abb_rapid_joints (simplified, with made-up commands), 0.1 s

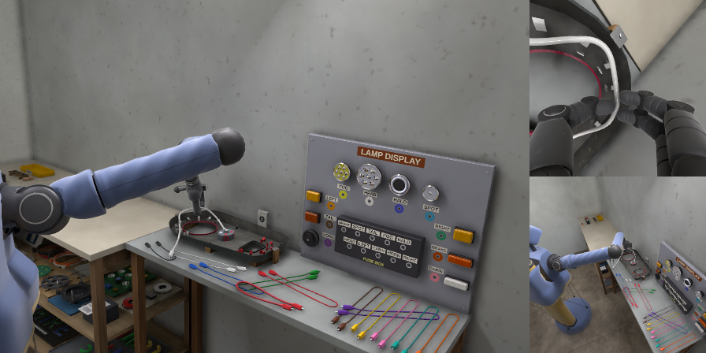R joints -25 109 14 105 -53 -9 121, 755 -719 90, 48 -19 -86, 86 -6 50, 2, tips 0 -15 158, 15 11 160, -15 9 161. Torso joints 593. Base. Camera -1272 -596 832, 94 -19 -28, -19 -98 4
MoveAbsJ [-24.7,109.2,14.5,105.0,-52.6,-8.9,120.6], v10, fine, tool0;
g_MoveTo 2.3;
Set_thumb [0.0,-14.7,158.2];
Set_index [15.2,11.2,160.0];
Set_middle [-15.2,9.2,161.4];
Set_torso [593.3];
Set_base [0.0,0.0,0.0];

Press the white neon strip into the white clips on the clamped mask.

MoveAbsJ [-24.7,108.5,14.6,104.4,-52.1,-8.0,120.2], v30, fine, tool0;
g_MoveTo 0.0;
Set_thumb [0.0,-13.4,157.9];
Set_index [15.2,9.8,158.7];
Set_middle [-15.2,6.5,159.0];
